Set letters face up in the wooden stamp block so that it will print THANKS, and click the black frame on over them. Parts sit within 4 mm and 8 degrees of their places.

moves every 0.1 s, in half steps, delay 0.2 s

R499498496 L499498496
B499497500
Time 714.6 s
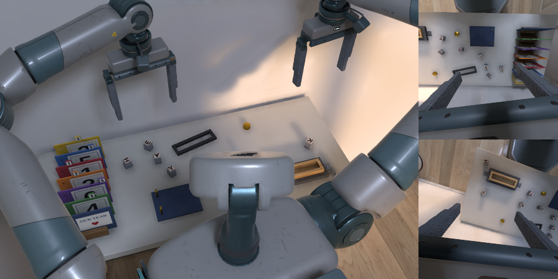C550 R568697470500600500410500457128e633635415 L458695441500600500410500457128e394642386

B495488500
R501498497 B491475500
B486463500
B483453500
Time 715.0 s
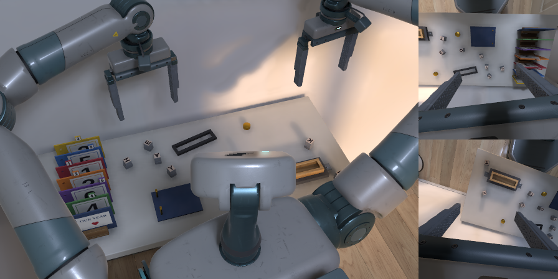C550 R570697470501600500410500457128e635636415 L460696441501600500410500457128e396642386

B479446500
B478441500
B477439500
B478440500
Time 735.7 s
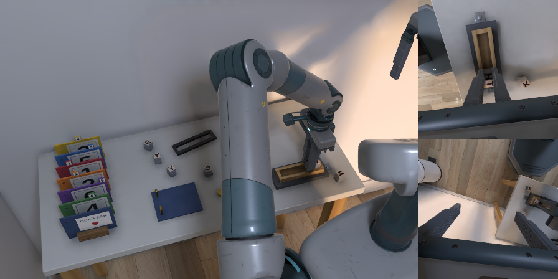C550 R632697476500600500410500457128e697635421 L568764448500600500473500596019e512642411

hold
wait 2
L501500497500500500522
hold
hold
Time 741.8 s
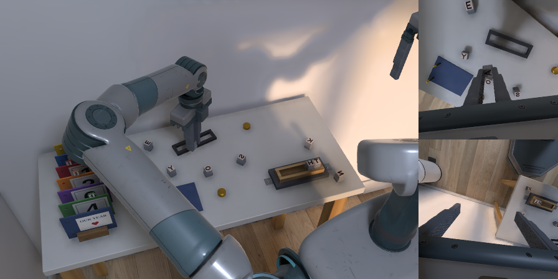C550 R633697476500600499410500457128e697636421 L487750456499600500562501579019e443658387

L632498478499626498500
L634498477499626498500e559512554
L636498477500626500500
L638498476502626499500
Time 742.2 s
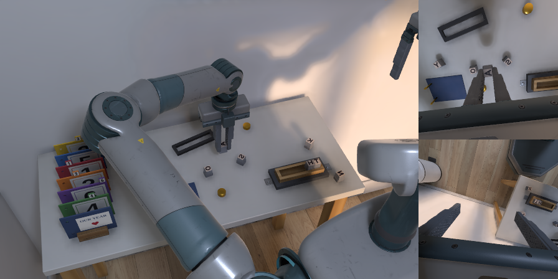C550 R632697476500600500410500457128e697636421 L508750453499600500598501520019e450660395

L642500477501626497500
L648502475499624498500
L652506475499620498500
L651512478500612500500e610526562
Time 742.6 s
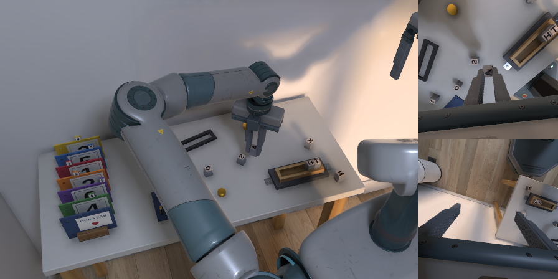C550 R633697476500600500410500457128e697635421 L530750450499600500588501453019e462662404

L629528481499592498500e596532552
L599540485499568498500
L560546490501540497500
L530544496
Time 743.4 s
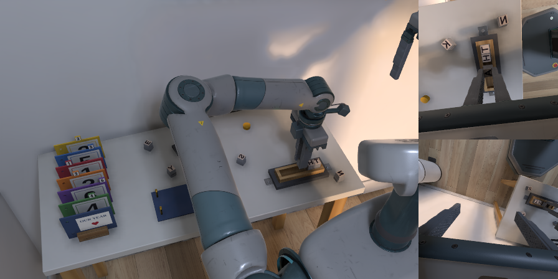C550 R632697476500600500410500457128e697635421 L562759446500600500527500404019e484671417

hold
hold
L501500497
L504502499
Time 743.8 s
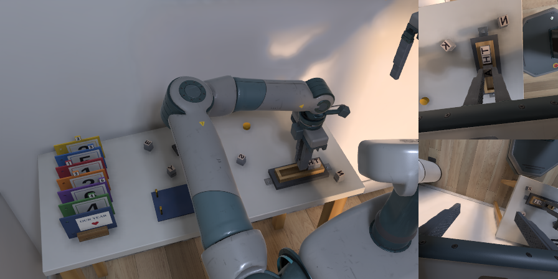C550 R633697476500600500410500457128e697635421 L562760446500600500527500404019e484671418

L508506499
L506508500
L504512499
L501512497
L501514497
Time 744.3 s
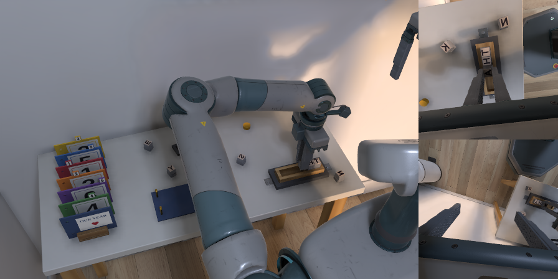C550 R633697476500600500410500457128e697635421 L563761446500600500527500404019e485672418

L503514497
L504514499
L502510499
hold
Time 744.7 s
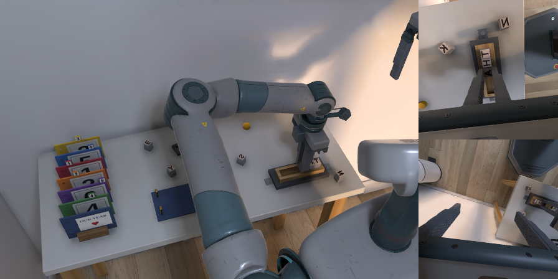C550 R632697475500600500410500457128e697635421 L563763446500600500527500404019e486674419

hold
hold
L501500497500500500512
hold
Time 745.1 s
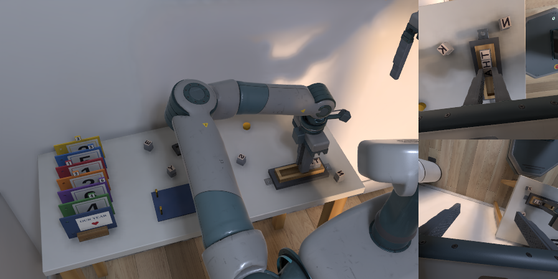C550 R632697475500600500410500457128e697635421 L564764446500600500527500404019e486674419

hold
hold
L499492498
L499470498502504499500
L503448497502514499500
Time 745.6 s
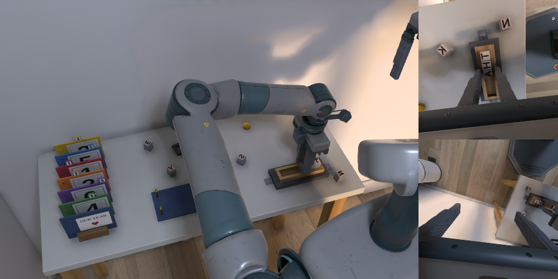C550 R633697476500600500410500457128e697636421 L564765446500600500527500404031e487675419

L523434494500544500500
L545434489500576500500
L567450486500604500500
L580468485500618500500
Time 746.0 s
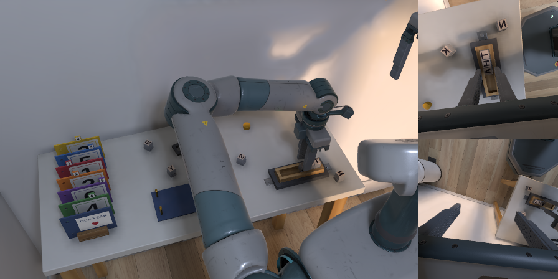C550 R632697476500600500410500457128e697635421 L565759446500600500520500402031e486672418

L585486484500624500500
L585498484500624500500
L583514484500620500500e572530518
L575528485500608500500
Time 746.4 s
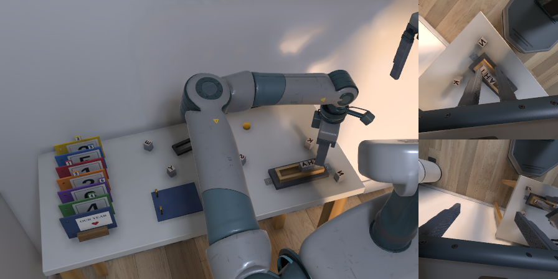C550 R633697476500600500410500457128e697635421 L576752445500600500461500408031e495672421

L555540488500582500500
L533542491502554499500
L513532495502528499500
hold
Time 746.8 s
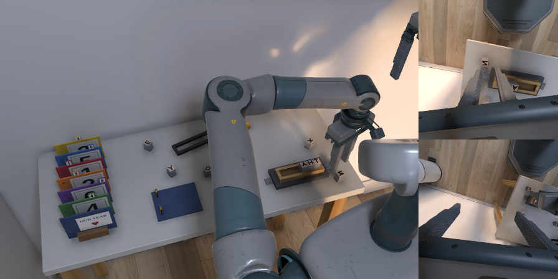C550 R633697475500600500410500457128e697635421 L588756442500600500415500447031e506677423

hold
hold
hold
L499518496500502500500
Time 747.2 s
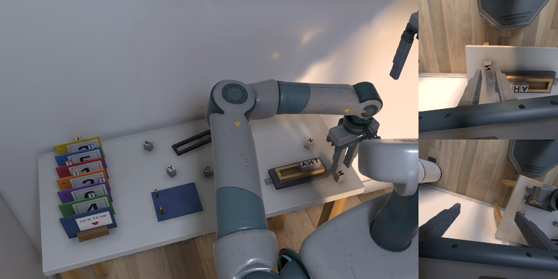C550 R632697476500600500410500457128e697635421 L590760442500600500410500457031e508680424

L499536496
L499548496
L499544498
L499528498
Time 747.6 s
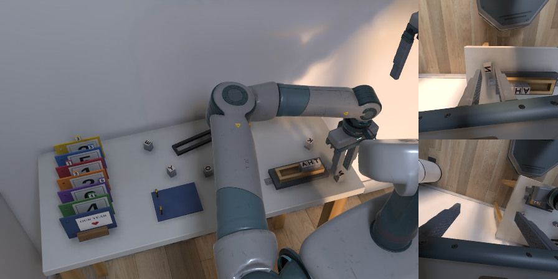C550 R633697475500600500410500457128e697635421 L590764442500600500409500458031e508681424

L499514498
hold
hold
hold
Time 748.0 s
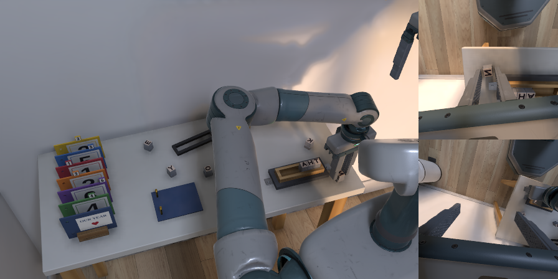C550 R633697476500600500410500457128e697635421 L590768442500600500409500458031e508685425

L499498498500500500469
hold
hold
hold
L499494496
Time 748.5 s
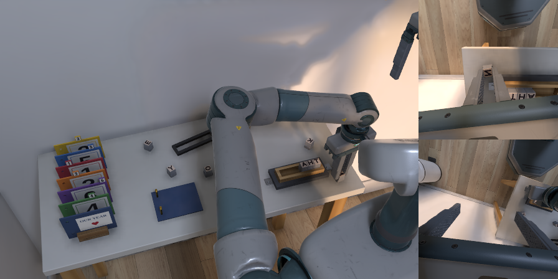C550 R633697476500600500410500457128e697635421 L590768442500600500409500458019e509685425

L499476496500498500500
L495450498500492500500
L483422500500464500500
L464404500500434500500
L437412500500406500500
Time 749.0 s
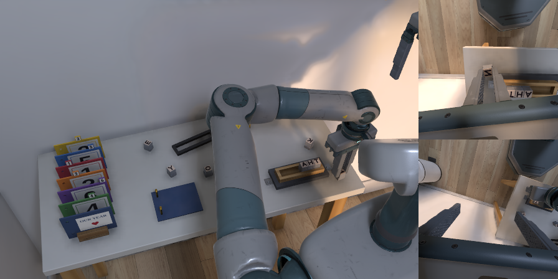C550 R633697476500600500410500457128e697635421 L590764442500600500410500456019e508683424

L414432502500390500500
L398460503499382498500e411452474
L391478503499380498500
L387496503500382500500
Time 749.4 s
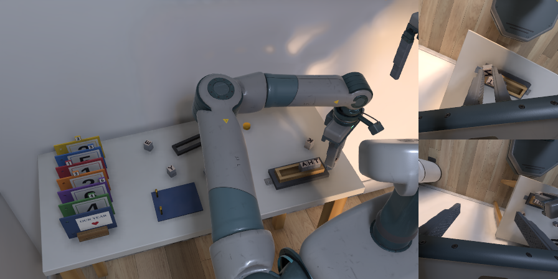C550 R633697475500600500410500457128e697635421 L580752443500600500442500419019e500674422

L389510502500388500500
L408528504500406500500
L434544504500430500500
L465548503498458501500
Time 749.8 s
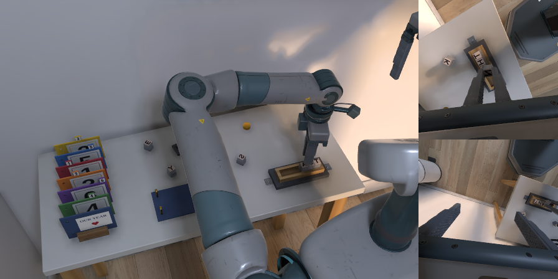C550 R632697475500600500410500457128e697635421 L563751444500600500502500400019e485668417

L488544502501478502500
L500528500
L501514497
L499504498500500500500
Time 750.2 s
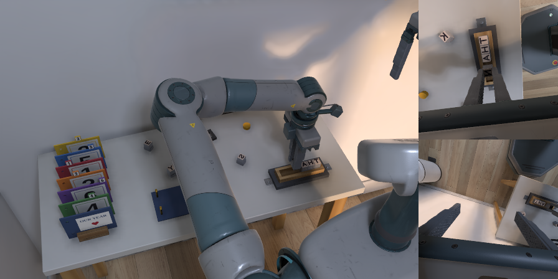C550 R632697476500600500410500457128e697635421 L557759445500600500527500404019e479671416

hold
L499498498
hold
L501498497
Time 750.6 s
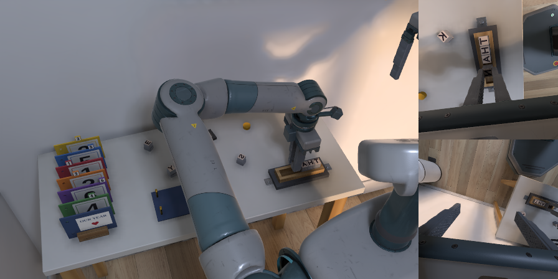C550 R632697475500600500410500457128e697635421 L557760445500600500527500404019e479672416

L504502499
L506506500
L506510498
L504512499
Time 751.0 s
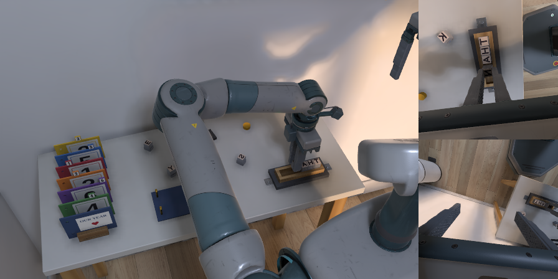C550 R633697475500600500410500457128e697635421 L557760445500600500527500404019e480672416

L501514497
L502514499
L504514499
L504514499
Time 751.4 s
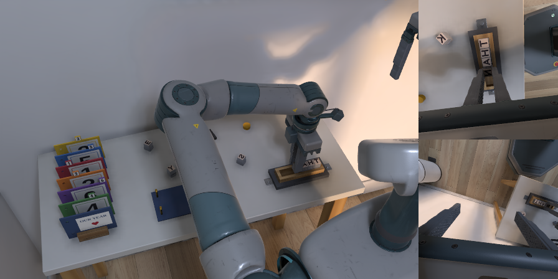C550 R633697476500600500410500457128e697635421 L558762445500600500527500404019e481673417

hold
hold
L501500497
hold
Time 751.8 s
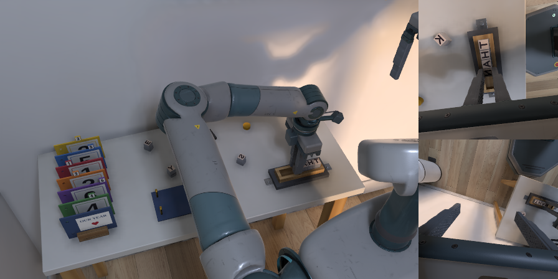C550 R632697476500600500410500457128e697635421 L559764445500600500527500404019e481675417

hold
L501500497500500500522
hold
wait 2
L499490498
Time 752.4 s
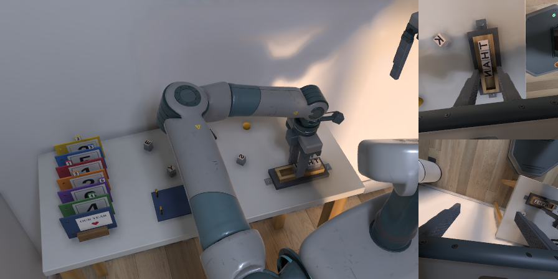C550 R633697476500600500410500457128e697635421 L559765445500600500527500404041e482675418

L499468498502502499500
L503446509502514499500
L517430538500544500500
L535432571500576500500
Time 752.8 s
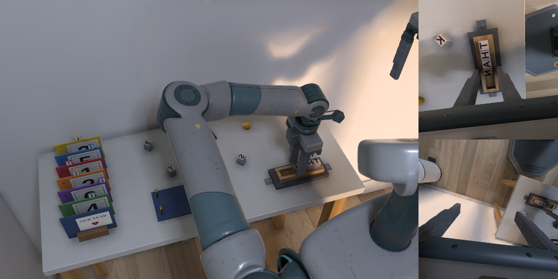C550 R632697476500600500410500457128e697635421 L559762445500600500527500404041e482674417

L548450598500602500500
L555474610500612500500e583554533
L553502613500612500500e592570534
L550524603500604500500
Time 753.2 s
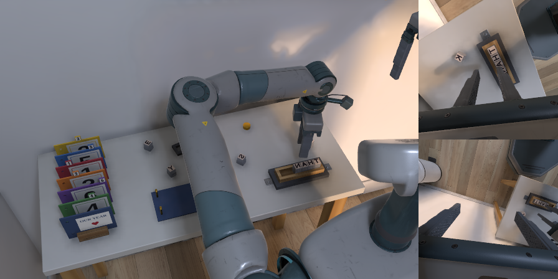C550 R633697475500600500410500457128e697635421 L564753456500600500487500401041e487672419

L536542574502578499500
L521546543502550499500
L508536518504526499500
hold
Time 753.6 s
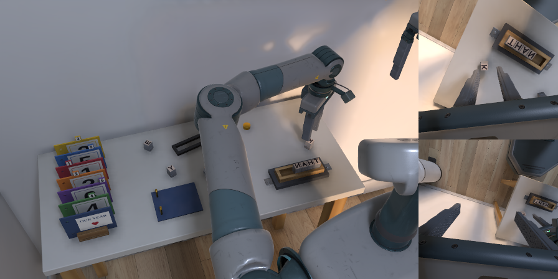C550 R633697476500600500410500457128e697635421 L572756472500600499438499421041e501682424

hold
hold
hold
L499502498
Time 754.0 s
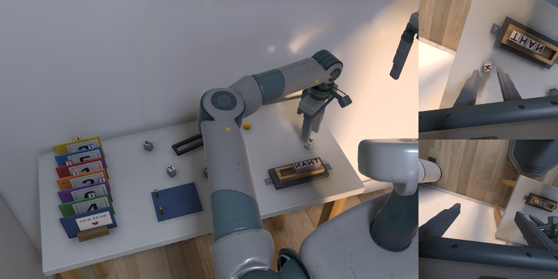C550 R632697475500600500410500457128e697635421 L573760474501600500432500426041e503686424

L497518499
L497536499
L499544496
L499542498
L501528497
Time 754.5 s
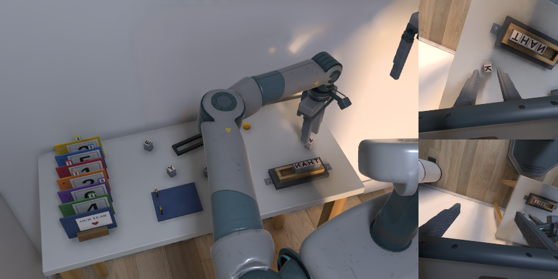C550 R633697475500600500410500457128e697635421 L573763474501600500433500426041e503687424

hold
L499504496
hold
hold
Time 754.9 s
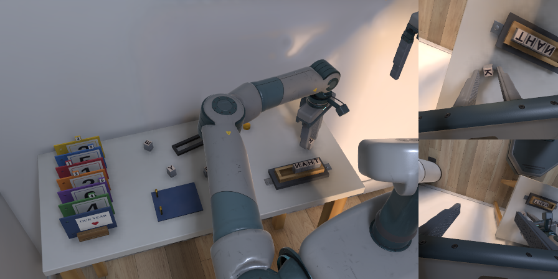C550 R633697476500600500410500457128e697635421 L573768474501600500433501426041e503691425

hold
L499498498500498500460
hold
hold
hold
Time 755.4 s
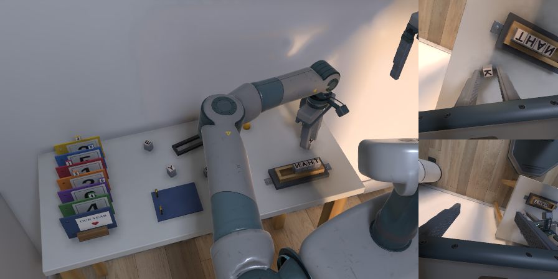C550 R632697476500600500410500457128e697635421 L573769474501600500433501426023e503691425

L499484496
L499460496500498500500
L491430486500482500500
L476402466500456500500
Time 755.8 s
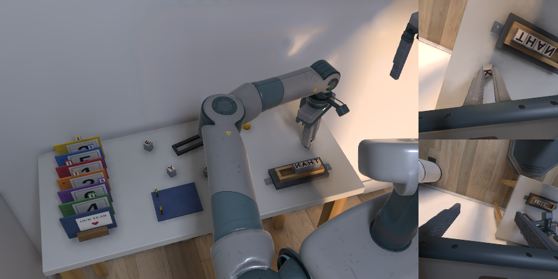C550 R632697476500600500410500457128e697635421 L573768474501600500433500426019e503691425

L455400437500428500500e438414479
L432420405500406500500e407414468
L416452383498394501500e389428460
L407484369497390499500e381450454
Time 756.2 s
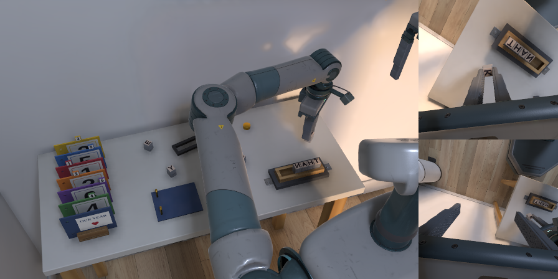C550 R633697476500600499410500457128e697635421 L569754468500600501454501411019e498682423

L415510375497398499500
L436534399497420499500
L462548431496446501500
L483552463496470501500
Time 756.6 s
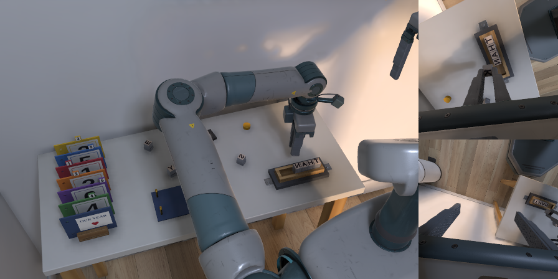C550 R632697475500600500410500457128e697635421 L555751449500600502509501400019e479671416

L497542484498486501500
L500526494
hold
hold
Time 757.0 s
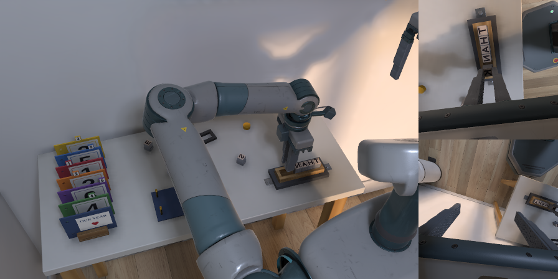C550 R633697476500600499410500457128e697635421 L552759443500600500527500404019e474673414

hold
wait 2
L504502499
L506504500
L508508499
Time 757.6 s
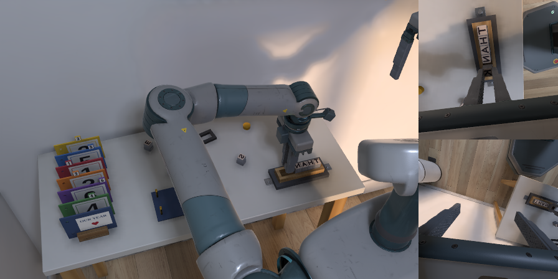C550 R632697476500600500410500457128e697635421 L552760443500600500527500404019e474674414

L504510501
L504512499
L502514499
L504514499
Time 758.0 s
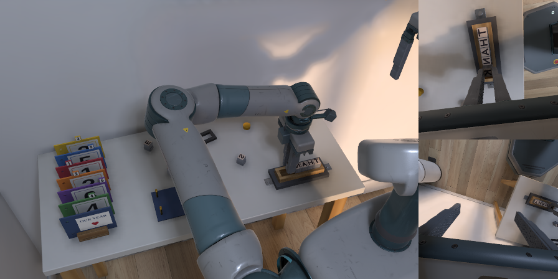C550 R633697476500600500410500457128e697635421 L553761444500600500527500404019e475675415

L504514499
L504512499
hold
hold
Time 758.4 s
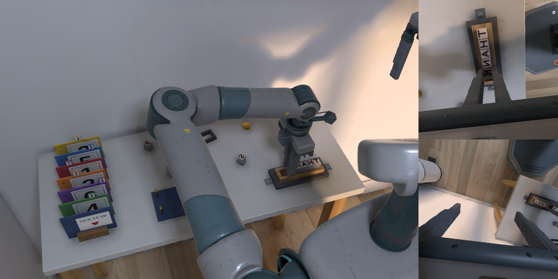C550 R632697475500600500410500457128e697635421 L554764444500600500527500404019e476677416

hold
L501500497502500499522
hold
hold
hold
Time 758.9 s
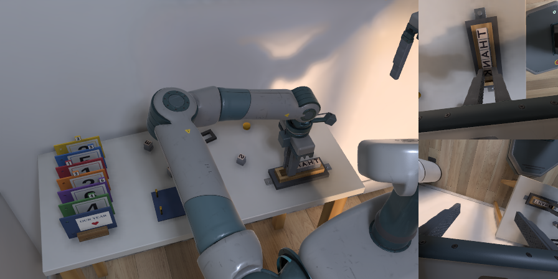C550 R632697475500600500410500457128e697635421 L554765444499600500527500404019e476677416

hold
hold
hold
hold
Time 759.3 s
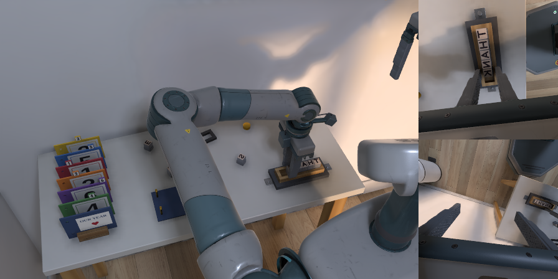C550 R632697476500600500410500457128e697635421 L554765444500600500527501404041e476677416

L497492499
L497470499500498500500
L490446501500492500500
L456430515500474500500
